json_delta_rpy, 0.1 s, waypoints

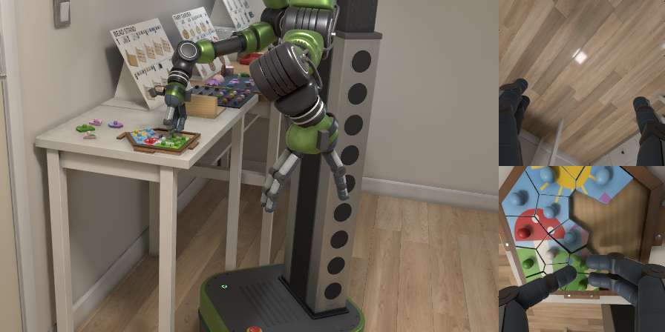R 347 -118 30, 6 6 -100, -58 -81 -9, 11, tips 0 -14 129, 12 13 131, -12 14 131. L 341 703 170, 0 0 -100, -100 0 0, 126, tips 0 75 145, 12 -74 147, -12 -74 147. Base. Camera 831 1563 589, -38 -86 -35, -92 38 6

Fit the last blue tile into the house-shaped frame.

{"right": {"position": {"x": 28.2, "y": -50.0, "z": 11.4}, "rotation": {"roll": -4.4, "pitch": -11.0, "yaw": 35.6}, "grip": 0.08, "thumb": {"thumb_x": 0.0, "thumb_y": 0.1, "thumb_z": 0.0}, "index": {"index_x": 0.0, "index_y": 0.4, "index_z": 0.1}, "middle": {"middle_x": 0.0, "middle_y": 0.3, "middle_z": -0.1}}, "left": {"position": {"x": 0.2, "y": 0.1, "z": -0.1}, "rotation": {"roll": 0.1, "pitch": -0.1, "yaw": 0.0}}, "base": {"forward": 0.7, "left": 0.1, "turn_left": 0.0}}
